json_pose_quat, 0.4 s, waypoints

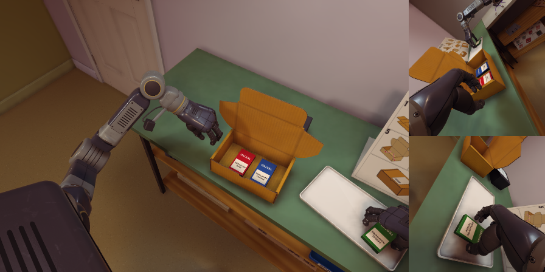R 595 -368 843, 13 -5 -99, 34 94 0, 64, tips 15 7 125, 24 87 125, 6 87 125, -10 40 66, -21 39 60. L 524 167 926, 20 -13 -97, -19 97 -17, 24, tips 15 -27 125, 24 -66 125, 6 -66 125, -10 -40 66, -21 -39 60. Base. Camera 140 -143 1598, 46 39 -80, 61 -79 -3
{"right": {"position": [0.595, -0.368, 0.843], "rotation": [0.068, 0.170, 0.983, -0.013], "gripper": 0.064, "thumb": [0.015, 0.007, 0.125], "index": [0.024, 0.087, 0.125], "middle": [0.006, 0.087, 0.125], "ring": [-0.010, 0.040, 0.066], "little": [-0.021, 0.039, 0.060]}, "left": {"position": [0.524, 0.167, 0.926], "rotation": [0.094, -0.105, 0.987, -0.078], "gripper": 0.024, "thumb": [0.015, -0.027, 0.125], "index": [0.024, -0.066, 0.125], "middle": [0.006, -0.066, 0.125], "ring": [-0.010, -0.040, 0.066], "little": [-0.021, -0.039, 0.060]}, "base": [0.000, 0.000, 0.000]}

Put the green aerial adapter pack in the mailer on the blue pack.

{"right": {"position": [0.595, -0.368, 0.844], "gripper": 0.035, "thumb": [0.015, 0.018, 0.125], "index": [0.024, 0.075, 0.125], "middle": [0.006, 0.075, 0.125], "ring": [-0.010, 0.041, 0.065]}, "left": {"middle": [0.006, -0.066, 0.126], "ring": [-0.010, -0.041, 0.066], "little": [-0.021, -0.039, 0.059]}}
